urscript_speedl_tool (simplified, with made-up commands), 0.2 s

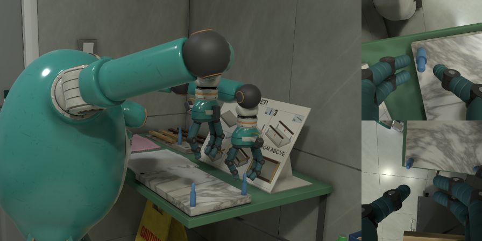R 74 329 1156, 1 100 1, 74 -1 67, 29, tips 0 -24 145, 12 23 146, -12 23 146. L 199 421 1247, 0 100 0, -94 0 -33, 29, tips 0 24 145, 12 -23 146, -12 -23 146. Base. Camera 507, 1 21 98, 100 -3 0

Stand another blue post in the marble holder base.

right: speedl(in_tool([0.000, 0.000, 0.000, 0.00, 0.00, 0.00]), a=5)
right: rq_move(195)
right: set_thumb([0.000, 0.000, 0.000])
right: set_index([0.000, 0.000, 0.000])
right: set_middle([0.000, 0.000, 0.000])
left: speedl(in_tool([-0.142, 0.002, -0.054, -0.01, 0.00, 0.38]), a=5)
left: rq_move(195)
left: set_thumb([0.000, 0.000, 0.000])
left: set_index([0.000, 0.000, 0.000])
left: set_middle([0.000, 0.000, 0.000])
set_base([0.000, 0.000, 0.00])
